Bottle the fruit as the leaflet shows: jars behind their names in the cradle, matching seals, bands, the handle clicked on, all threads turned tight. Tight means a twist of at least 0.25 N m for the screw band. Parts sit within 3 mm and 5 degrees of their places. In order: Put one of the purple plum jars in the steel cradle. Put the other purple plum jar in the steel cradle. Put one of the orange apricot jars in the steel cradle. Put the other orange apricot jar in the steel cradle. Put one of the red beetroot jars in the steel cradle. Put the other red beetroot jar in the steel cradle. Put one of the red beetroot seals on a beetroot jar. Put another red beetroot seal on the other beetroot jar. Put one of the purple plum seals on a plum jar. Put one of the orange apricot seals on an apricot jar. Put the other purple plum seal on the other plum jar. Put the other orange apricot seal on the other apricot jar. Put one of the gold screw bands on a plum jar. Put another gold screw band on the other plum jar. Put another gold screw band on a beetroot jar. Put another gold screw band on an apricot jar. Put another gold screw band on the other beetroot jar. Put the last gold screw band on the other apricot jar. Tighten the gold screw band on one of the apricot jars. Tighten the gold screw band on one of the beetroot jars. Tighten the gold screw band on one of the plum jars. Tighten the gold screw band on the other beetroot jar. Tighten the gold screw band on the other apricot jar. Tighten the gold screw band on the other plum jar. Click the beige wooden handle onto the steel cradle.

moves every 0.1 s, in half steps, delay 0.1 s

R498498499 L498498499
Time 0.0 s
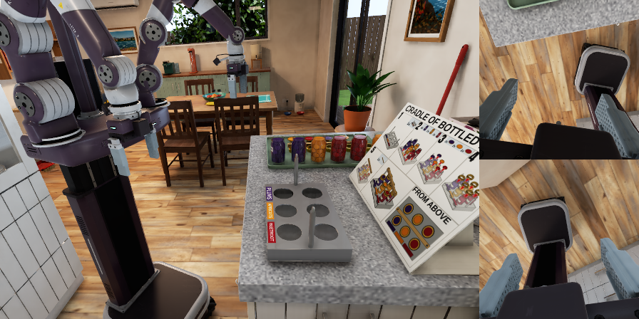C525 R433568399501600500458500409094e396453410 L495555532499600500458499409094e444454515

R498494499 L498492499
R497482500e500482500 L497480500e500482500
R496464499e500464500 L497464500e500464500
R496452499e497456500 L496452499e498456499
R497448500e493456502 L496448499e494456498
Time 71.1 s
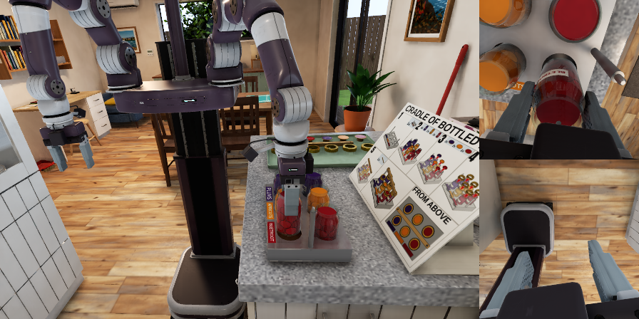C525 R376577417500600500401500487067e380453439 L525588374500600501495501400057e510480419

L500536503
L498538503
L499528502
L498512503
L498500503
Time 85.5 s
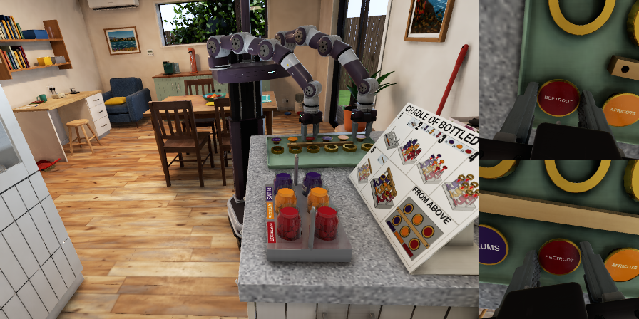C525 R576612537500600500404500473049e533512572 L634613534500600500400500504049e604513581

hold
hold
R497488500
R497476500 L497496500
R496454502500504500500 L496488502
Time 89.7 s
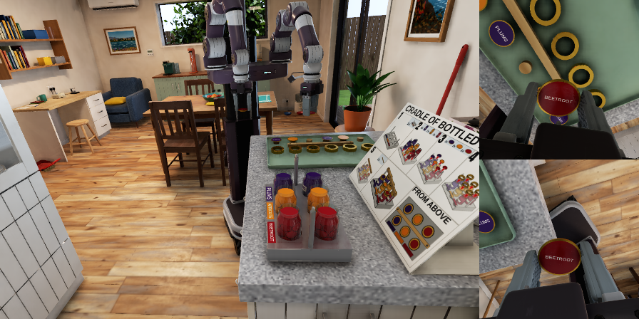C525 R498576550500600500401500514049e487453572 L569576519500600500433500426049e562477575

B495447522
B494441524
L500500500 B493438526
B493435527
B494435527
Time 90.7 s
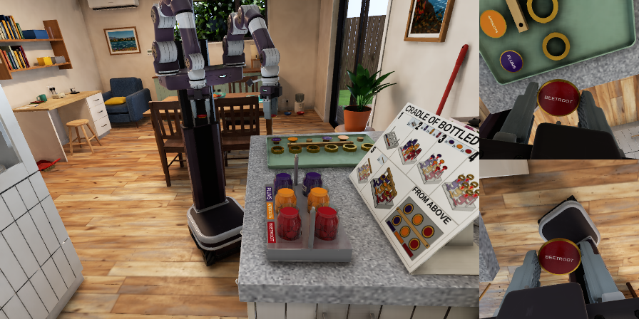C525 R451576532500600500400501495049e439453553 L526576516501600500448500415049e511478570

B495460517
B496469513
B497479509
B499489504
B501496502
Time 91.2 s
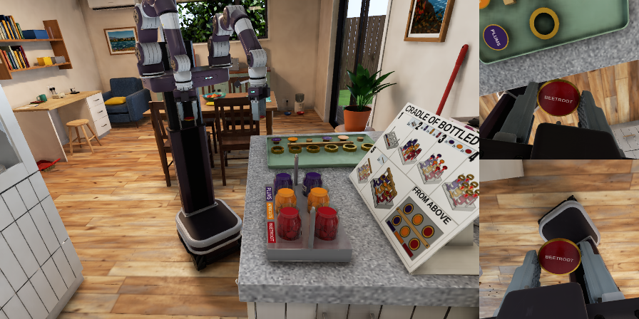C525 R439576526501600500400501490049e425453545 L516576514501600500452500412049e496478567

B504496502
B507493503
B511488505
B516483507
B520479508
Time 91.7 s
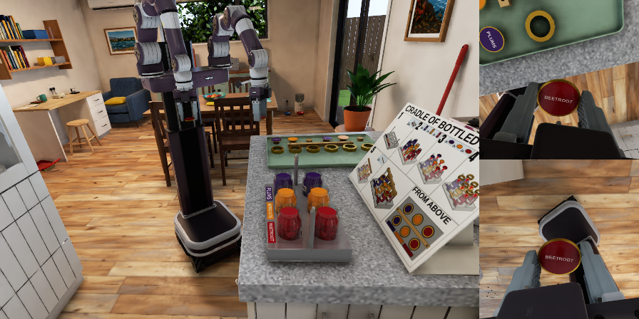C525 R440576522500600500401500489049e424453541 L517576511500600500453500411049e495478563

B523475510
B526472512
B530468514
B533465515
B536462516
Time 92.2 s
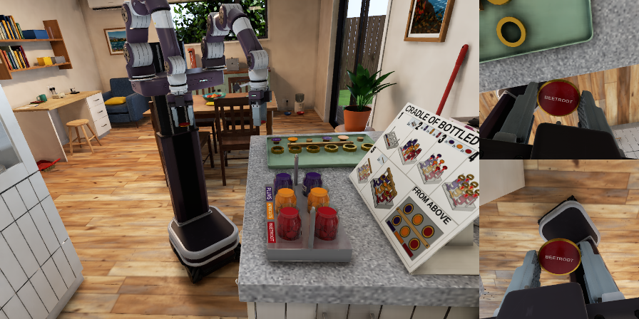C525 R439576502500600500401500484049e422453522 L516576494500600500457500409049e492478547

B539459517
B542456518
B543454519
B545452520
B547451521
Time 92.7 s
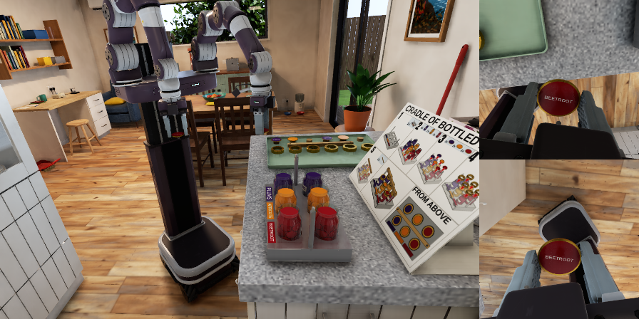C525 R439576471500600500403500478049e421453491 L516576469500600500464500407049e489478521

B549449522
B549449522
B550448522
B550447522
B550448522
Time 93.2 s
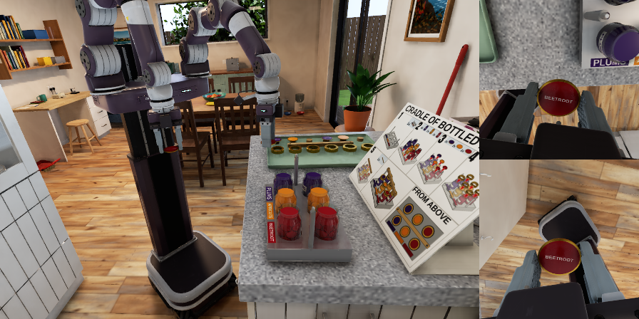C525 R442576435500600500405500470049e423453454 L520576439500600500472500404049e488478489

B550448522
B549448521
B548449521
B547451521
B545453520
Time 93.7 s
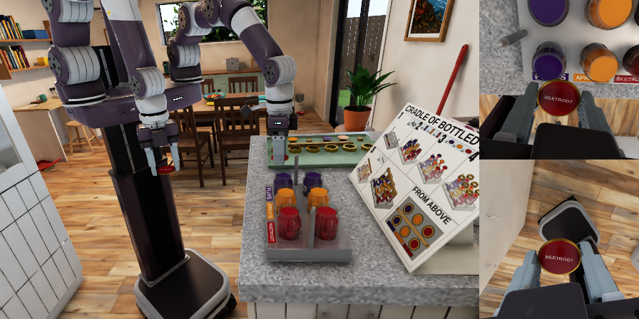C525 R448576399500600500408500462049e427453416 L525576409500600500480500402049e490478457

B542455519
B541457518
B538460517
B535463516
B532465515
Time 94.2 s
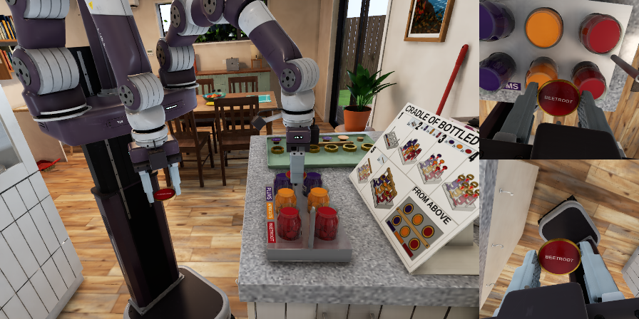C525 R456576370500600500411500455049e434453384 L532576385500600500487500401049e493477430

B528470513
B525473511
B522476509
B519480508
B514485507
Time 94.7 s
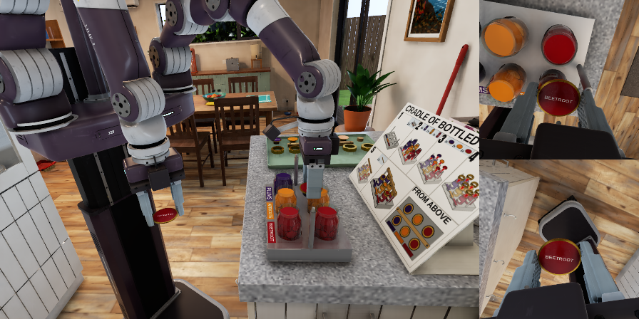C525 R462576351500600500413500451049e439453363 L537576370500600500491500400049e496477412

B510489505
B507493503
hold
hold
hold
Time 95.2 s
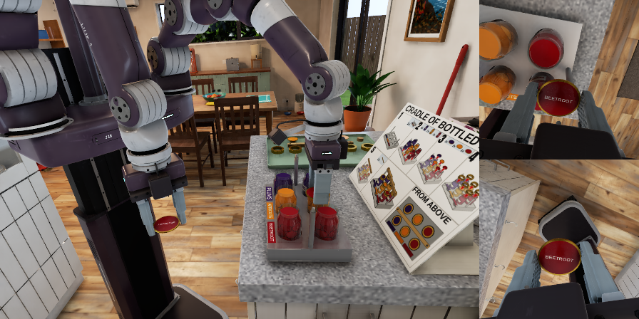C525 R464576346500600500413500450049e441453357 L538576366500600500493500400049e498477406

L514500515
L529502524500498500500
L536504529
L533502529500498500500
L519498522
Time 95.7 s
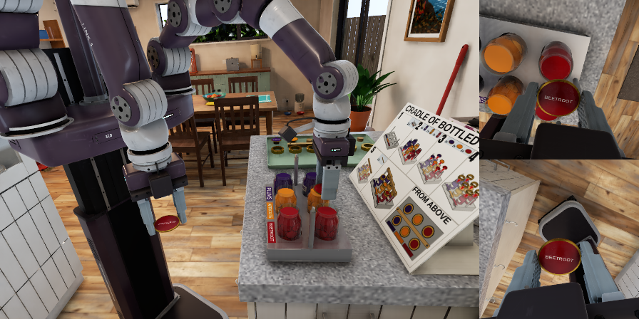C525 R464576346500600500413500450049e442453356 L545577371500600500494500400049e501479408

hold
L496498502
hold
hold
hold
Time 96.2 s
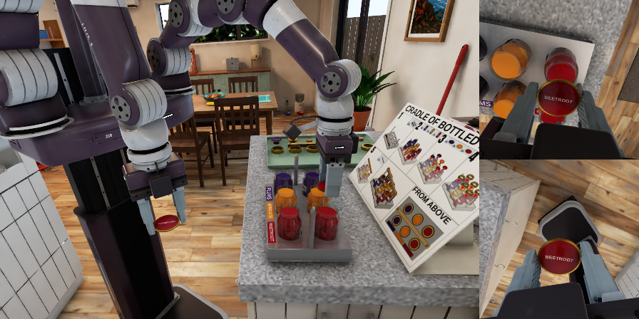C525 R464576346500600500413500450049e442453357 L546577373500600500494500400049e503479410

L500498500
hold
hold
L497514500
L497532500
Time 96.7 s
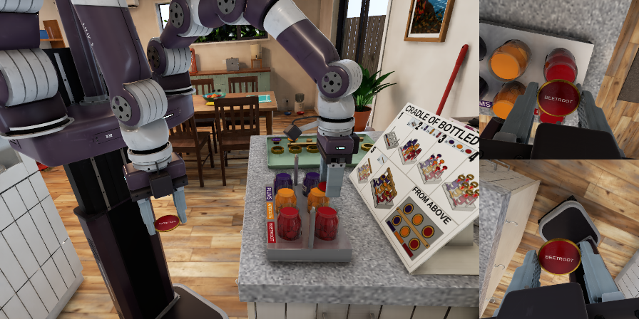C525 R464576346500600500413500450049e442453357 L546577373500600500494500400049e503480409

L498544499
L498550499
L497542500
L497524500
L497512500
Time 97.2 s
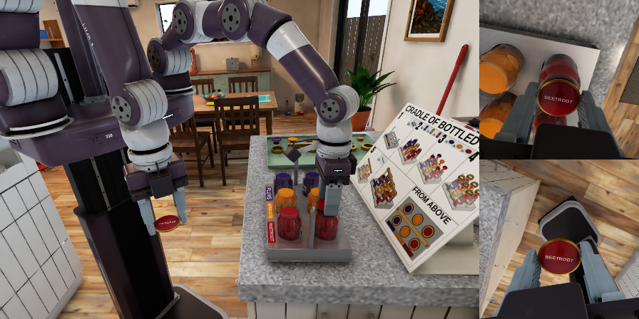C525 R464576346500600500413500450049e442453357 L546589372500600500494500400049e504488408

L497508500
hold
hold
hold
L499502502500500500511
L499500502498502499500
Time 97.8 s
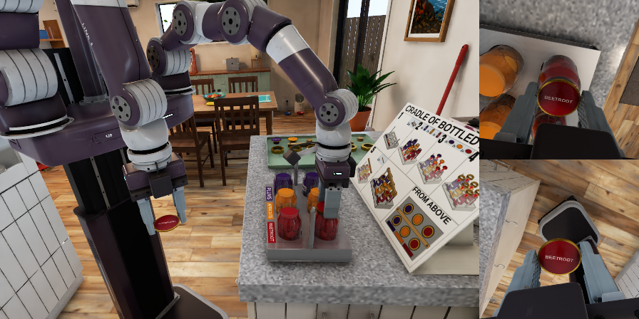C525 R464576346500600500413500450049e442453356 L546590372500600500494500400049e505490407

hold
hold
hold
R500498503500498500500 L496494502
R519498512500490500500 L496482502
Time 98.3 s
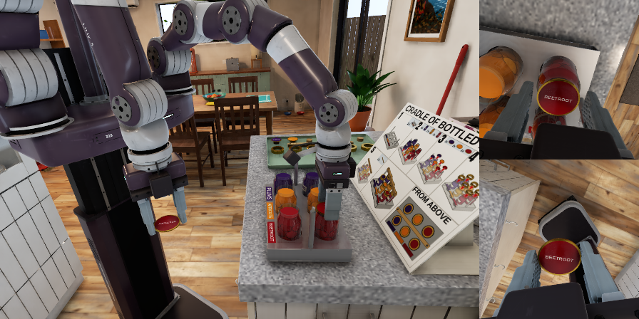C525 R464576346500600500413500450049e442453357 L546590372501600500493500400060e504489407

R542498521500480500500 L498466503500500500503
R565498531498470499500 L499446512
R582500541501462498500 L497434528
R588500546501458498500 L495450561
R587498544501458498500 L493476590
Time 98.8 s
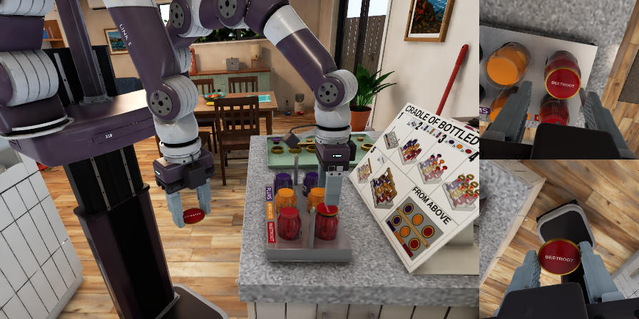C525 R475576351500600500424499435049e448456362 L546581374501600499493499400063e503479410

R588498543501458498500 L492492604502500501500
R591498542501456498500 L490498610
R591500542501458498500 L492498611
R589500541501458498500 L490498610
R589498541501458496500 L489500612
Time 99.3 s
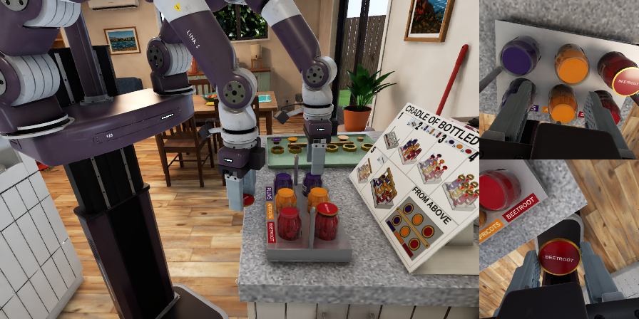C525 R503576364499600500459499409049e459465370 L545577402501600499493499400063e503467425

R586498542501458496500 L489500612
R571498535501466498500 L489498612
R551500525501474498500 L489498612
R526500512 L490498610
R506498502501496498500 L490498610
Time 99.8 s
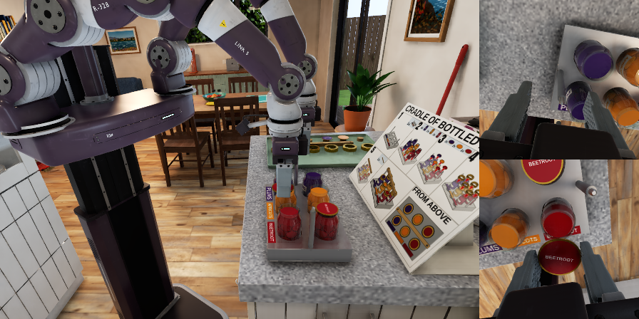C525 R524576374499600500492499400049e467478376 L543577432501600499493499400063e504462442

L489498609
L489498612
L491500613
L490500610
L491498613
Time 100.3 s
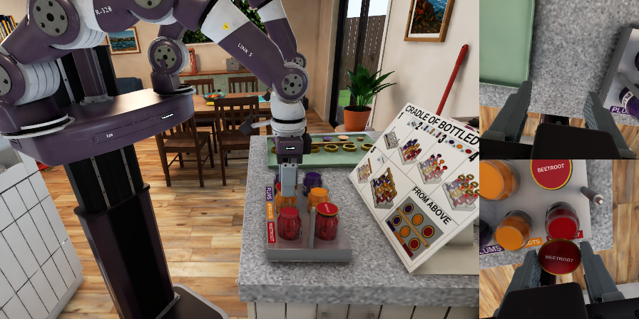C525 R525576374500600500494500400049e468478376 L541577462501600498493499400063e504460460

L489498612
L489498612
L490498610
L489498609
L490498610
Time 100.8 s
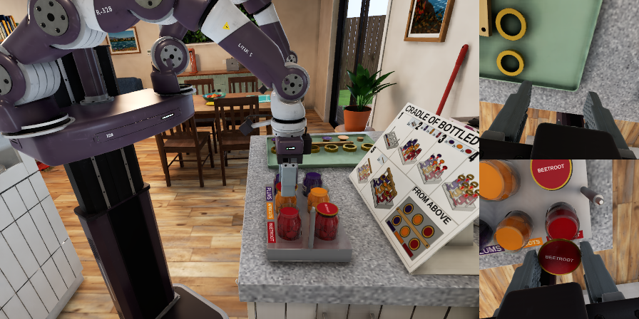C525 R525576374500600500494500400049e468478376 L540577492500600498493498400063e502462478

L491498613
L490498610
L490500610504500501500
L489500609
L489506599
